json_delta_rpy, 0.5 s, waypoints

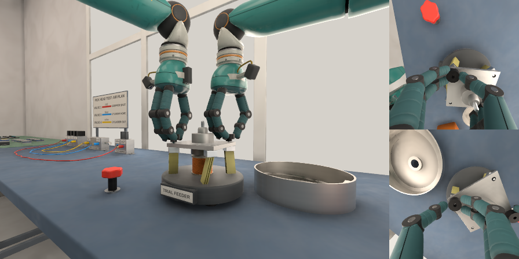R 587 -29 130, 0 0 -100, -55 83 0, 24, tips 0 -21 145, 12 20 146, -12 20 147. L 550 90 128, 0 -1 -100, 90 -43 0, 16, tips 0 17 145, 12 -16 146, -12 -17 146. Base. Camera 187 9 144, 99 10 -2, 10 -99 0

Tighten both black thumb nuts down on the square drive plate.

{"right": {"position": {"x": 1.1, "y": 0.9, "z": -0.1}, "rotation": {"roll": -0.3, "pitch": -0.4, "yaw": 66.3}, "grip": 0.17, "thumb": {"thumb_x": 0.0, "thumb_y": 2.4, "thumb_z": 0.0}, "index": {"index_x": 0.0, "index_y": -2.4, "index_z": 0.0}, "middle": {"middle_x": 0.0, "middle_y": -3.5, "middle_z": 0.0}}, "left": {"position": {"x": -1.7, "y": -0.6, "z": 0.2}, "rotation": {"roll": 0.2, "pitch": -0.2, "yaw": -66.1}, "grip": 0.01, "thumb": {"thumb_x": 0.0, "thumb_y": -4.6, "thumb_z": -1.6}, "index": {"index_x": 0.0, "index_y": 5.0, "index_z": -0.7}, "middle": {"middle_x": 0.0, "middle_y": 4.0, "middle_z": -1.0}}, "base": {"forward": 0.1, "left": 0.0, "turn_left": 0.0}}
